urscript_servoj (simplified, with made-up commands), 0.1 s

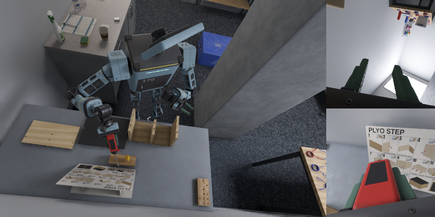R joints 37 66 -7 126 51 -78 37, 494 -398 1122, 76 0 -65, 0 -100 0, 42. L joints 41 20 -68 131 -67 -115 -122, 399 179 1077, 82 57 0, -57 82 1, 44. Torso joints 493. Base. Camera 784 -341 2058, -40 29 -87, 34 93 15
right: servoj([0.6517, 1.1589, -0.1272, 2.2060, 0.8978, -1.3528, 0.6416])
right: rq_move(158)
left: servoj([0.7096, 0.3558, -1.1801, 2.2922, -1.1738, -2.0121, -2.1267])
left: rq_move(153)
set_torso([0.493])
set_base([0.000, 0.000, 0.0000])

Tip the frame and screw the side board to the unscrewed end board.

right: servoj([0.6478, 1.1613, -0.1228, 2.2106, 0.8986, -1.3516, 0.6440])
right: rq_move(181)
left: servoj([0.7086, 0.3564, -1.1809, 2.2929, -1.1758, -2.0131, -2.1262])
set_base([0.022, 0.019, 0.1297])
